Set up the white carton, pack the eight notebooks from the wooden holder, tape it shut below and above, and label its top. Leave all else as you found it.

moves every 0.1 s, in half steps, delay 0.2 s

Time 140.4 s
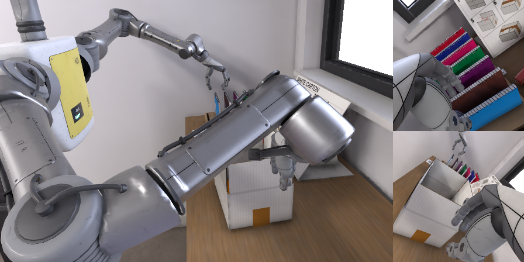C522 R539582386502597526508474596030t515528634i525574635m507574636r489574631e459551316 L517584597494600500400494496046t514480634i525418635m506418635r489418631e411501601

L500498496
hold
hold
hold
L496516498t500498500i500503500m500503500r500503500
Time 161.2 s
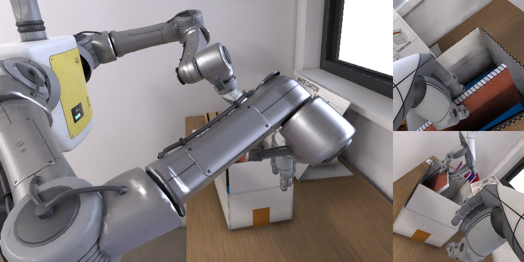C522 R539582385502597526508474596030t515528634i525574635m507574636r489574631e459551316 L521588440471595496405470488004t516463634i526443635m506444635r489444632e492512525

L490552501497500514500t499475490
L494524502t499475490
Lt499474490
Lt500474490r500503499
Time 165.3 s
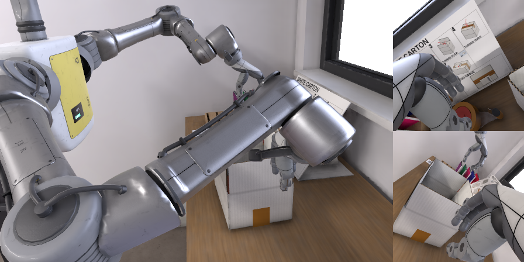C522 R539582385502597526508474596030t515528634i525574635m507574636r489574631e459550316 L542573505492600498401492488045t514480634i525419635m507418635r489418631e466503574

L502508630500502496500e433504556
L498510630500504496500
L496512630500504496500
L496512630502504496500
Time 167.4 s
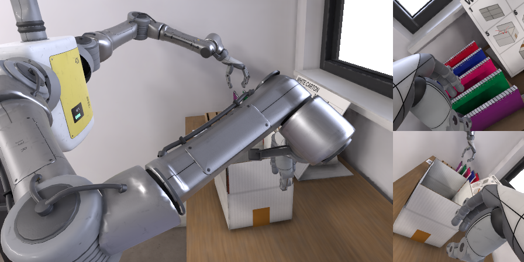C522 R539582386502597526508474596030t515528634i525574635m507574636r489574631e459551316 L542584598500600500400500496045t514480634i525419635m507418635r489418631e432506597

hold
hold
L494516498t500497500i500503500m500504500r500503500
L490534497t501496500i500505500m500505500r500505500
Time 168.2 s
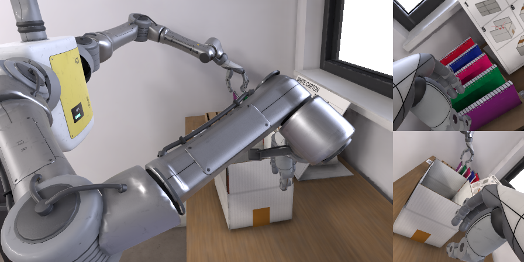C522 R539582386502597526508474596030t515528634i525574635m507574636r489574631e459551316 L541591597500600500400500496036t514476634i525424635m507423635r489422631e433510597

L498526498t501497500i500505500m500505500r500504500
L498518498t501496500i500505500m500505500r500504500e518508495
L500512498i500505500m500505500r500504500
L500508500t501496500i500505500m500505500r500504500
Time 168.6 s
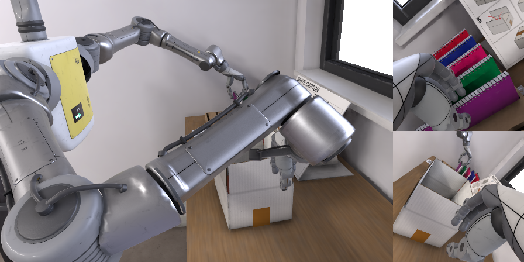C522 R539582386502597526508474596030t515528634i525574635m507574636r489574631e459551316 L541599597500600500400500496026t515472634i525430636m507430635r489428631e434512597

L500506500t501496500i500505500m500505500r500504500
L500504498i500505500m500505500r500504500
L498502498t501496501i500506500m500505500r500504500
L498502498i500506500m500506500r500504500
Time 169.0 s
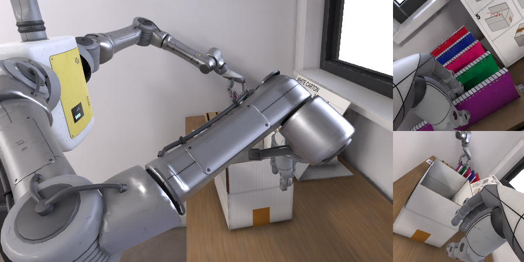C522 R539582385502597526508474596030t515528634i525574635m507574636r489574631e459551316 L542601598500600500400500496015t516468634i525437636m507436636r489433631e435513597

L498502498t501495500i500506500m500506500r500504500
L498502498t501493500i500500499r500505500
L496502498t501492498i499504498m500502499r500506500
L496504498t502483494i498509496m499504497r500508500
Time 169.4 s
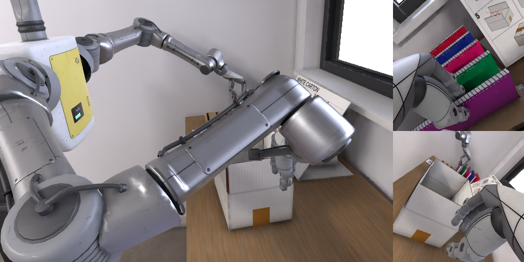C522 R539582385502597526508474596030t515528634i525574635m507574636r489574631e459551316 L542601597500600500400500496007t516465635i525442636m507442636r489438631e436513596

Lt503475489i497515494m499507495r500507500
Lt503473489m499508496r500504498
Lt503473489i498514494r500506497
Lt503473490
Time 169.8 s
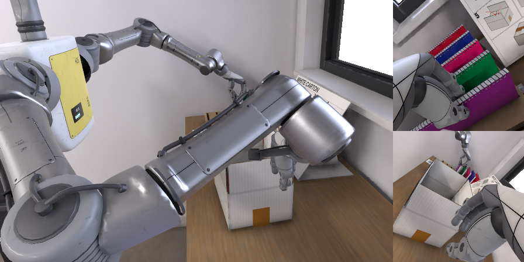C522 R539582385502597526508474596030t515528634i525574635m507574636r489574631e459551316 L542602597500600500400500496004t516463634i524443635m506443635r488443632e436514596

L498498500t503473489r500505498
L498486500t502473490
L498468500t502473490
L498440498t502473489
L496416494t502473489
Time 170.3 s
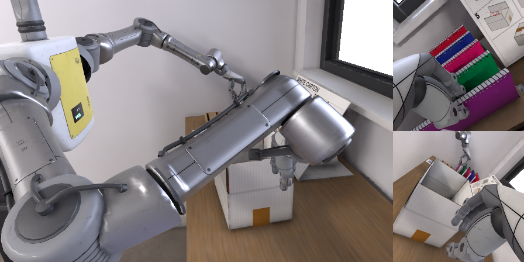C522 R539582386502597526508474596030t515528634i525574635m507574636r489574631e459551316 L542598598500600500400500496004t516463634i526443635m506443635r488443632e435512597

L493408480t502473489
L490410463t502473489r501506497
L486416439t502473489e482466499
L481420419t502474490e486464497
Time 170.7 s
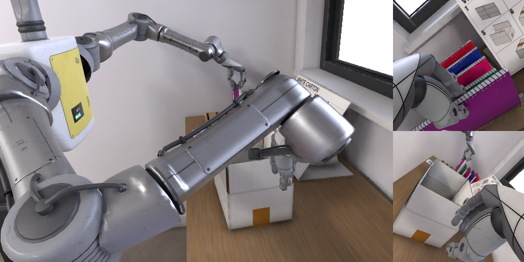C522 R538582386502597526508474596030t515528634i525574635m507574636r489574631e459551316 L541582594500600500400500496004t516463634i526443635m506443635r488443632e430506597

L480424407t502474490r500505498
L482426405t502473490
L490436398t502473490
L495444390t502473490
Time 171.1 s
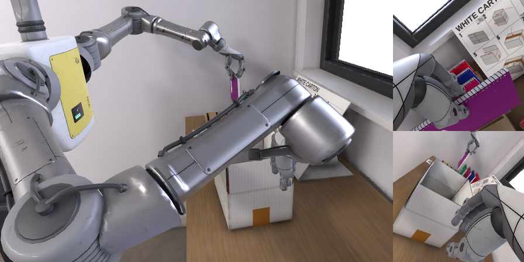C522 R539582385502597526508474596030t515528634i525574635m507574636r489574631e459551316 L537567576500600500400500496004t516463634i526443635m506443635r489443632e426499597

L505454381498498500500t502473490
L510464375498496500500t502473490e560486472
L512470371500494502500t502473490e574484463
L514472369t502473489e579486457
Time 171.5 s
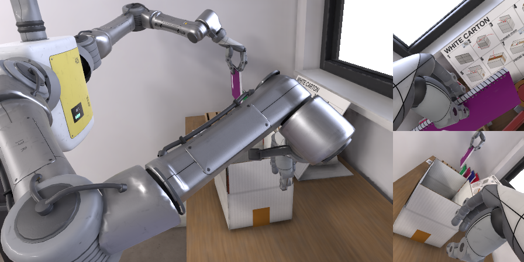C522 R539582386502597526508474596030t515528634i525574635m507574636r489574631e459551316 L538557552500600499400500494004t516463635i526443635m506443635r489443632e433496594

L514472369500496500500t502473489e583488451
L514474371t502473489r500506497e583488445
L508476371500496500500t502474490e582484437
L502478372500496500500t502474490e580486431
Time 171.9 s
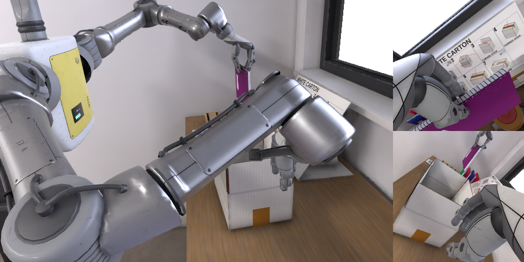C522 R539582385502597526508474596030t515528634i525574635m507574636r489574631e459551316 L541552525500600500400500491004t516463635i526443635m506443635r489443632e449493584

L496480372500496498500t502474490e574488429
L488484372500498496500t502474490e570488426
L480488373500500494500t502474490e563488424
L474490373500500492500t502474490e561490420
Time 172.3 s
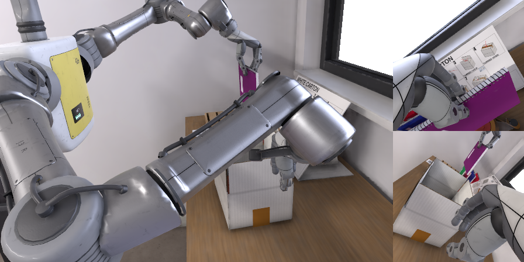C522 R539582385502597526508474596030t515528634i525574635m507574636r489574631e459551316 L541549497501600500401501488004t516463635i526443635m506443635r489444631e464490570

L468494374500500492500t502474490e559492414
L464496374502500492500t501474490m500506497e556494406
L462496374502502494500t501474490i496515494e550492399
L462496374500502494500t501474490e544490395
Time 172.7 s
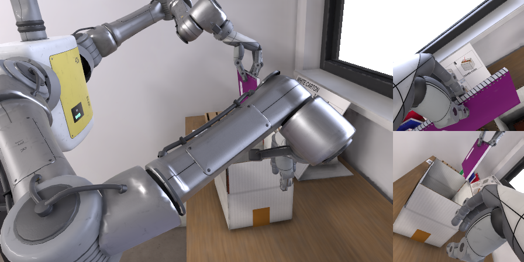C522 R539582385502597526508474596030t515528634i525574635m507574636r489574631e459551316 L535548470507600501401507487004t516463635i526443635m506443635r489444631e476487552

L460496376500500494500t501474490e539492385
L463496384500500492500t501474489e531492388
L475496427t501474489e517498427
L491496477500500498500t501474489
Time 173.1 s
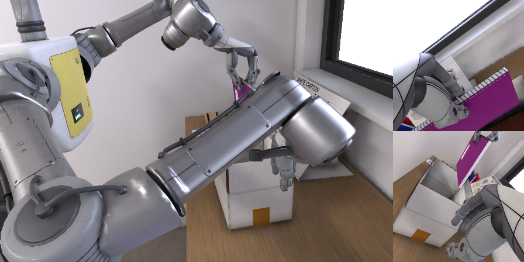C522 R539582385502597526508474596030t515528634i525574635m507574636r489574631e459551316 L528547444511599501401511488004t516463634i525443636m506443635r489444631e484484529

Lt501474490
L498498508t501474490
Lt501474490
Lt501474490
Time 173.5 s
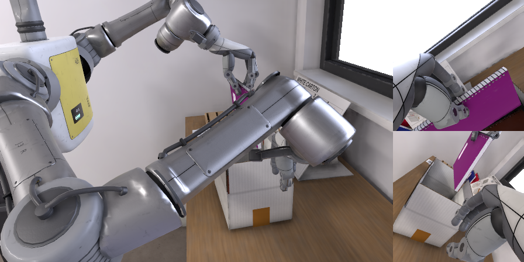C522 R539582386502597526508474596030t515528634i525574635m507574636r489574631e459551316 L527547441512599501401512488004t516463634i525443636m506443635r489444631e485484525

L496496500t501474490
Lt501474490
L496498506t501474490
Lt501474490
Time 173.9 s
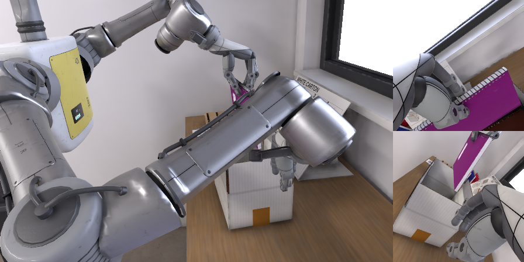C522 R539582385502597526508474596030t515528634i525574635m507574636r489574631e459551316 L527547440512599501401512488004t516463634i525443636m506443635r489444631e485484525

Lt501474490i497515493
Lt500474490
L494520500498500508500t500474490
L492560500497500522500t500474490
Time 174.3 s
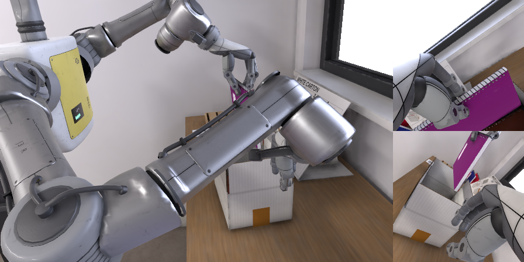C522 R539582385502597526508474596030t515528634i525574635m507574636r489574631e459551316 L527547441512599501401512488004t516463634i525443636m506443635r489444631e485485526

L490592501496500532500t500474490
L490604501496500534500t500474490e522564497
L488600501496500532500t500474490e518560497
L488590501496498528500t500474490
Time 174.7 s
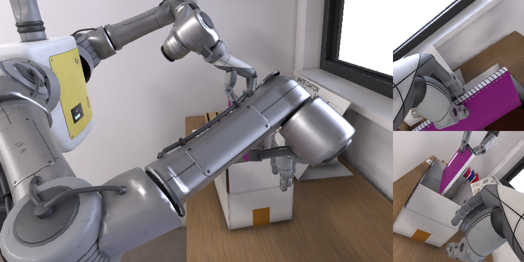C522 R539582385502597526508474596030t515528634i525574635m507574636r489574631e459551316 L525565440492600499401492488004t516463634i525443636m506443635r489444631e488495525

L486584501495500524500t500474490
L486580501495500522500t500474490
L486580501497500522500t500474490
L488580501497500522500t500474490e509558487
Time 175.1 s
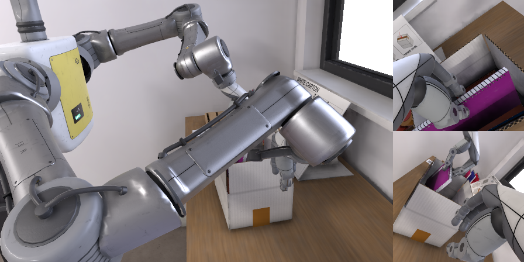C522 R539582385502597526508474596030t515528634i525574635m507574636r489574631e459551316 L522584440473596496405472488004t516463634i525443635m506443635r489444631e491507525

L490562501497500516500t500474490e505542492
L492528502t500473490
L496502502t500473490m500505498
Lt500473490
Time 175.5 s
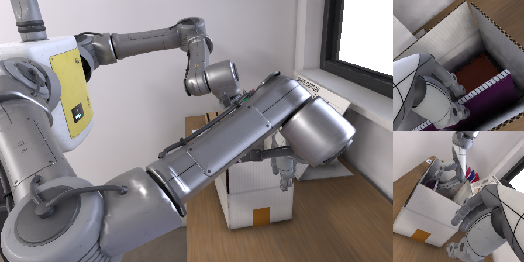C522 R539582385502597526508474596030t515528634i525574635m507574636r489574631e459551316 L520596440461592495409461489004t516464635i525444635m506443635r489444631e492516524

Lt500472489i497513494
Lt500472489
Lt500472489
L498498504500500502500t500473489r500506497
Lt500473489
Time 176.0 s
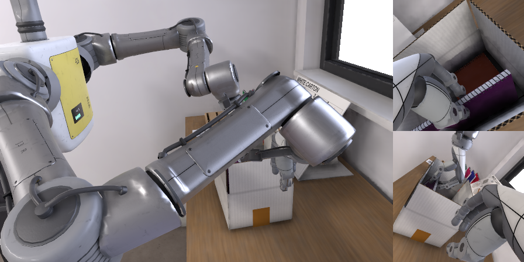C522 R539582385502597526508474596030t515528634i525574635m507574636r489574631e459551316 L520596440462592495408461489004t516464635i526444635m506443635r489444631e492516524

Lt500473489
Lt500473489
Lt500473489m500504498
L500500502500500498500t500479493i497510496m500503499r501504498
L512506505502500492500t500493499i499503499m500501500r500501499
L524514506501500484500t500501500i500499500m500499500r499500500
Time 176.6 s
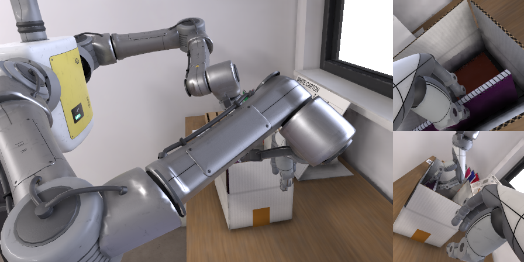C522 R539582385502597526508474596030t515528634i525574635m507574636r489574631e459551316 L520596440461592495409461489004t516464634i526444635m507443635r488444631e492516524

L528520506503498480500r499500500
L528522506503500478500i500499500m500499500r500499500
L526524506502500474500t500500499i500499500m500499500
L524524506502500472500t500502500i500497500m500497500r501497499
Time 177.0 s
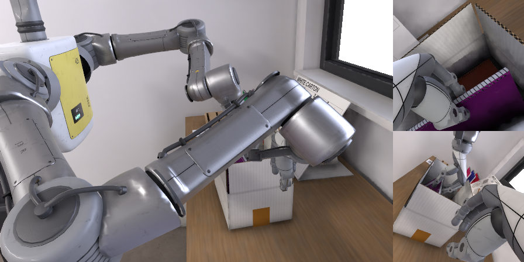C522 R539582385502597526508474596030t515528634i525574635m507574636r489574631e459551316 L526600441472596496405472488008t516467635i526443635m507442635r488442632e493518523

L520522505504500470500t499505499i501491499m500492499r500492499
L516518503504500468500t499507499i501485499m500488500r501492499e503520486
L510514503504500466500t499509499i499483499m500487500r501487499
L506504504504500468500t499508500i498488501m500488501r501483499
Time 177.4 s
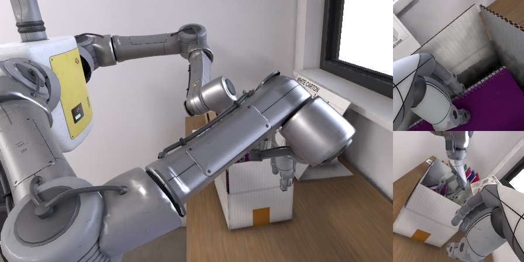C522 R539582385502597526508474596030t515528634i525574635m507574636r489574631e459551316 L532605441492600499401491488018t515471634i526436635m507436635r488435631e493523522

L500464502501500488500t499508500i499491501m500489500r501484499
L496418502499498510500r500486499e498440508
L494394502497500520500t500502500i500497500r499497501e495420512
L494392504497500522500t500499500r499503501e491422515
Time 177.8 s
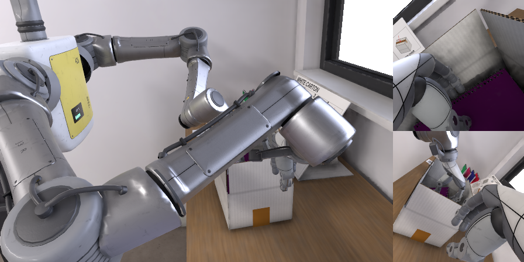C522 R539582385502597526508474596030t515528634i525574635m507574636r489574631e459550316 L534601442506600500401506487044t513481634i525420635m507420635r490416630e493519523

L495404514497500522500e487436523
L500416530497500520500r500503501e486444529
L504440564e481464553
L510462594r500501500e475476576
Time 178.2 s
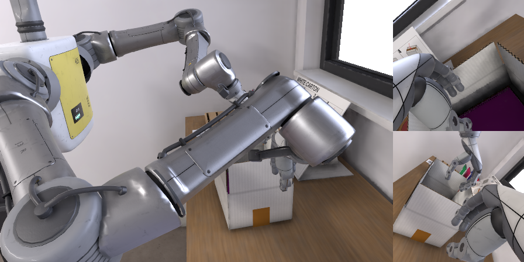C522 R539582385502597526508474596030t515528634i525574635m507574636r489574631e459551316 L533581444491600498401491487046t513481634i525418635m507418635r489417631e490505528

L513482615500500498500e468490592
L516492625e462498595
L516496629502500498500e456502595
L516496629502500496500e451502589
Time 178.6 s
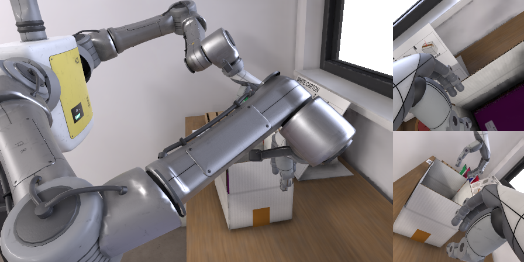C522 R539582385502597526508474596030t515528634i525574635m507574636r489574631e459551316 L536574463489599498401489487046t514481634i525418635m507418635r489418631e483501547

L516496629e445504590
L514498629500500496500e443504582
L516500629
L516502629502500496500
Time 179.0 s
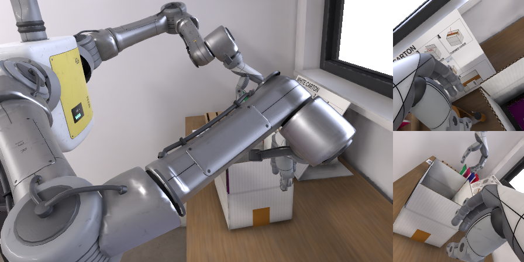C522 R539582385502597526508474596030t515528634i525574635m507574636r489574631e459551316 L540573490491600498401491488046t514481634i525418635m507418635r489418631e471501566

L518502629502502496500
L516506627502502496500e445506552
L516508627500502496500e447504545
L516510627500504496500e452508539
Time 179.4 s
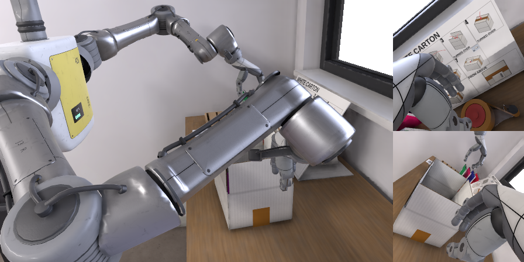C522 R539582385502597526508474596030t515528634i525574635m507574636r489574631e459551316 L544574517493600499401493489046t514481634i525418635m507418635r489418631e459502580

L518510629502504496500e458508533
L516512627502504496500e464508526
L516512625500504496500e469510522
L516512623500504494500e475510518
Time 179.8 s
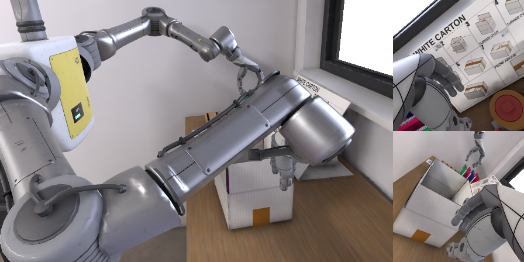C522 R539582385502597526508474596030t515528634i525574635m507574636r489574631e459551316 L549577548496600500400496492046t514481634i525418635m507418635r489418631e448503588

L513510619502504494500
L511510612502504496500
L509514614
L507516616
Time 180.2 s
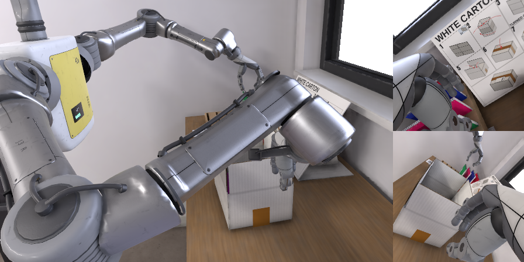C522 R539582385502597526508474596030t515528634i525574635m507574636r489574631e459551316 L552580570499600499400499495046t514481634i525418635m507418635r489418631e443505591

L501518612500500498500
L496516594e508518500
L493510557502500498500e508510498
L497500518
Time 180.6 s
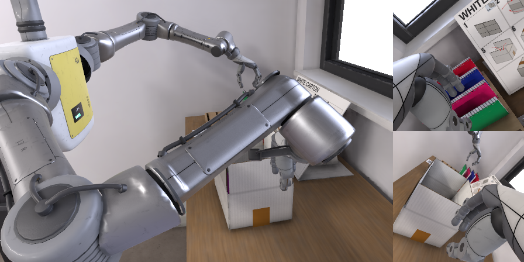C522 R539582385502597526508474596030t515528634i525574635m507574636r489574631e459551316 L553584594499600499400499496046t514481634i525418635m507418635r489418631e443509592

hold
hold
hold
hold
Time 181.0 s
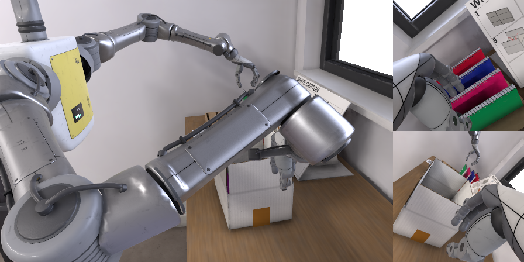C522 R539582385502597526508474596030t515528634i525574635m507574636r489574631e459551316 L553584599500600499400500496046t514481634i525418635m507418635r489418631e443509592

hold
L496498496
hold
hold
hold
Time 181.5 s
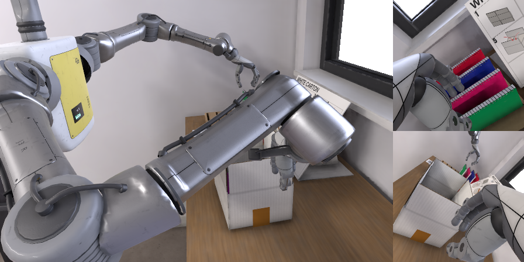C522 R539582386502597526508474596030t515528634i525574635m507574636r489574631e459551316 L553584598500600499400500496046t514481634i525418635m507418635r489418631e443509592

L498514498t500497500i500503500m500503500r500503500
L498532498t501496500i500505500m500505500r500505500
L498544500m500505500
L498544500t501497500i500504500m500505500r500505500
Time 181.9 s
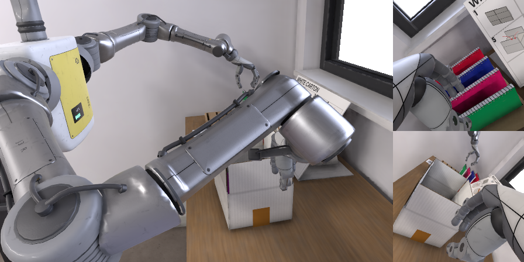C522 R538582385502597526508474596030t515528634i525574635m507574636r489574631e459551316 L553588598500600499400500496041t514478634i525421635m507421635r489421631e443510592

L498540500t500497500i500504500m500505500r500505500
L498534498i500504500m500505500
L498524498t500497500i500504500m500505500r500504500
L498518498t500497500i500504500m500505500r500504500
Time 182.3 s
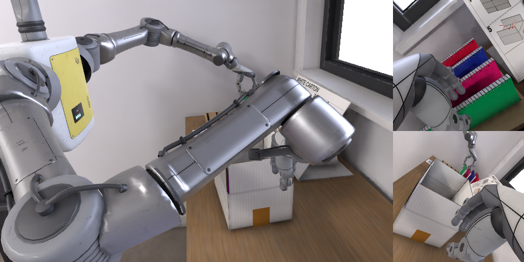C522 R539582386502597526508474596030t515528634i525574635m507574636r489574631e459551316 L553597598500600499400500496031t514475634i525427635m507428635r489427631e445515592

L500512498t500497500i500504500m500505500r500504500
L500510498t500497500i500505500m500505500r500505500
L500508500t501496500i500505500m500505500r500504500
L500506500i500505500m500505500r500505500
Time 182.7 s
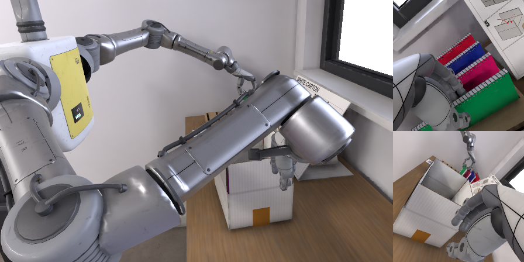C522 R539582385502597526508474596030t515528634i525574635m507574636r489574631e459551316 L554600598500600499400500496021t515471634i525432635m507435635r489433631e446517591

L498502498t501496500i500505500m500505500r500505500
L498500498t501496500i500505500m500505500r500505500e510498493
L496500498i500505500m500505500r500505500
L498500498t501496501i500505500m500501500r500505500
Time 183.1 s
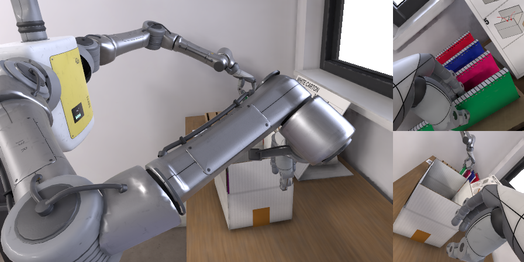C522 R539582386502597526508474596030t515528634i525574635m507574636r489574631e459551316 L554601598500600499400500496012t516467634i525438635m507440636r489438631e447517591

L496502498i500505500m500499500r500505500
L496502498t500497499i499502499m500503499r500505500
Lt501487495i498506497m499506498r500502499
Lt502478491i498511494m499508496r500504498
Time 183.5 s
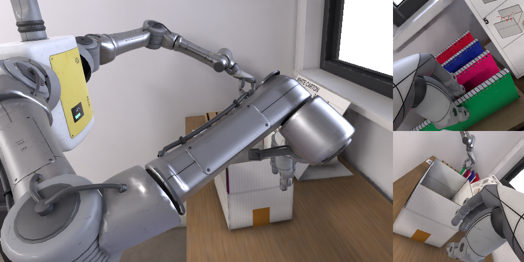C522 R539582385502597526508474596030t515528634i525574635m507574636r489574631e459551316 L554602598500600500400500496007t516465635i525442636m507441636r489443632e447517591

L498500500t502476490i498512494r500505498
Lt502476491i498512495m500508496r500504498
Lt502476491m500508497
L496496498t502476491r500504498
L496484498t502476491
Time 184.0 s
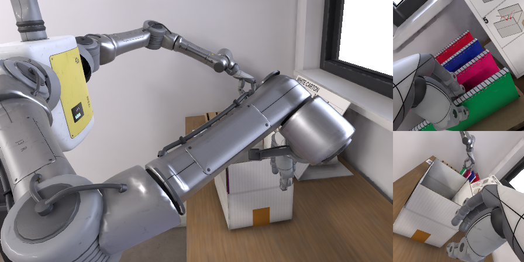C522 R539582385502597526508474596030t515528634i525574635m507574636r489574631e459551316 L554602598500600500400500496004t516464634i525444634m507443635r489443631e447517591

L498468500t502476491
L498436498t502476491
L496414494t502476491
L493408480t502476491
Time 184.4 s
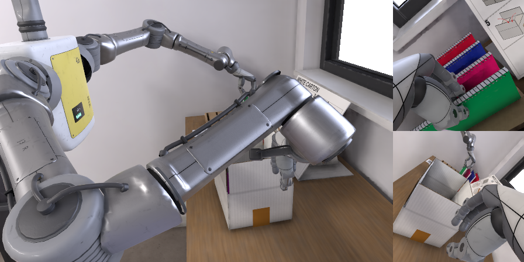C522 R539582386502597526508474596030t515528634i525574635m507574636r489574631e459550316 L554596598500600499400500496004t516464634i525443635m507443636r488443631e445514592

L490412463t502476491i497511495
L484416439t502476491e484458501
L481420419t502476491e488454497
L478422407t502476491
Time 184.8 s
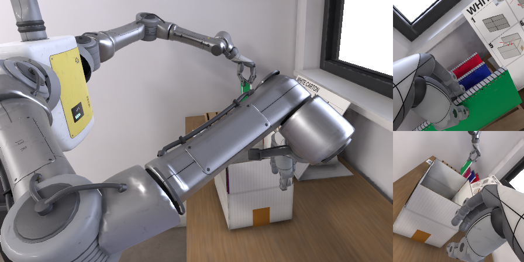C522 R539582386502597526508474596030t515528634i525574635m507574636r489574631e459551316 L552578591500600500400500496004t516463634i525443635m507443636r488444631e440505593

L478428403t501476491i498512495
L482436397t501476491
L485444393500498502500t501476491m499508496
L487454383t501476491
